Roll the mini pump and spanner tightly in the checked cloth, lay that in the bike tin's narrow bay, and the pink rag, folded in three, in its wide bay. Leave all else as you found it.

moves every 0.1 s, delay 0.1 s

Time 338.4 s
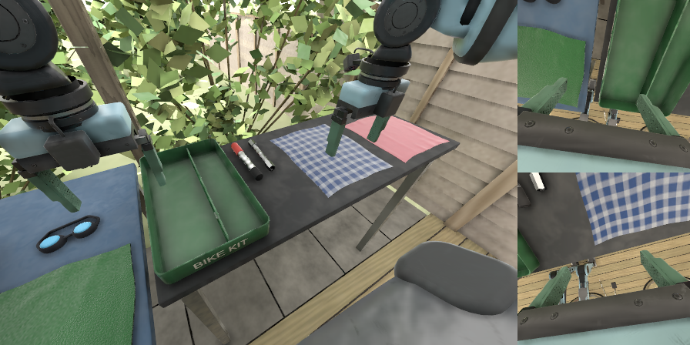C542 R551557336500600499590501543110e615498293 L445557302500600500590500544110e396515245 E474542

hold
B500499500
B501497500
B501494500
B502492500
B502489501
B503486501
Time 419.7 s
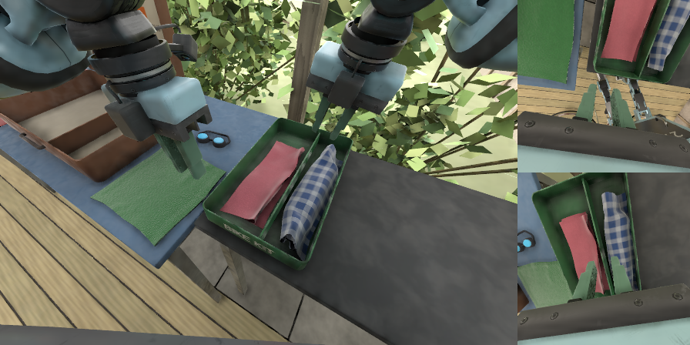C549 R532553324492599514585514450024e603514281 L475554300512599493586486450024e397526291 E503549

hold
hold
hold
hold
hold
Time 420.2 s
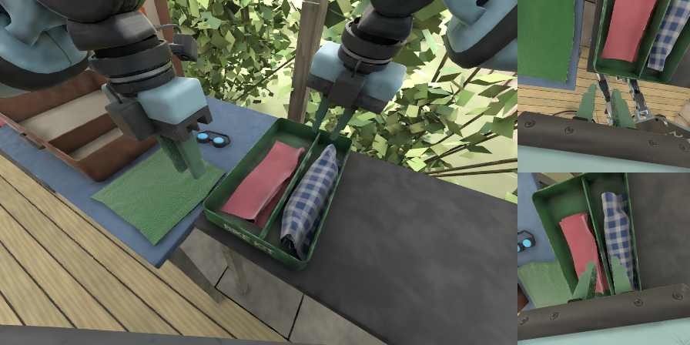C549 R532553324493599514585514450024e603514281 L475554300512599493586486450024e397526291 E503549

done
